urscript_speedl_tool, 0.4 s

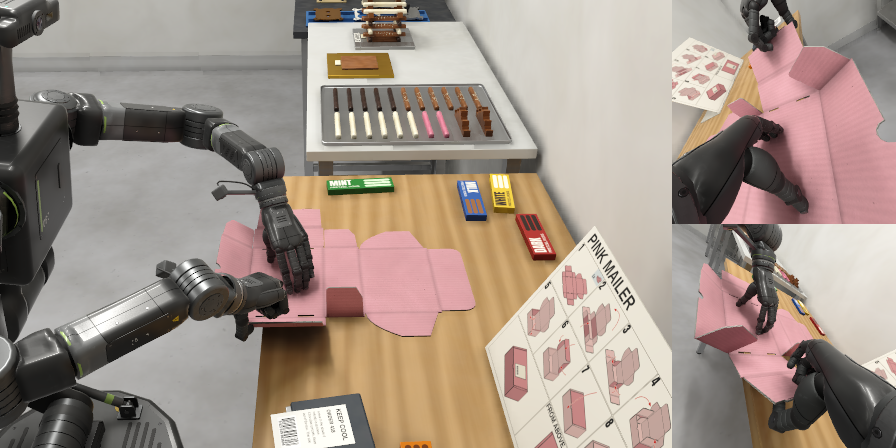R -127 816 969, 14 97 18, 58 -23 78, 29, tips 16 16 107, 16 77 107, 6 44 74, -10 40 66, -21 39 59. L -112 880 1197, 2 100 -1, -43 2 90, 96, tips 15 12 123, 21 -106 124, 4 -106 125, -13 -107 122, -28 -104 102. Base. Camera 896, 0 54 84, 100 0 0

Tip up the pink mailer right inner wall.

speedl(in_tool([0.083, 0.135, -0.074, 0.09, -0.01, 0.00]), a=5) # right
rq_move(178) # right
set_thumb([0.000, 0.000, 0.000]) # right
set_index([0.000, 0.000, 0.000]) # right
set_middle([0.000, 0.000, 0.000]) # right
set_ring([0.000, 0.000, 0.000]) # right
set_little([0.000, 0.000, 0.000]) # right
speedl(in_tool([-0.001, 0.001, 0.000, 0.00, 0.00, 0.00]), a=5) # left
rq_move(0) # left
set_thumb([0.000, 0.000, 0.000]) # left
set_index([0.000, 0.000, 0.000]) # left
set_middle([0.001, -0.003, -0.002]) # left
set_ring([0.000, 0.000, 0.000]) # left
set_little([0.000, 0.000, 0.000]) # left
set_base([0.000, 0.000, 0.000])
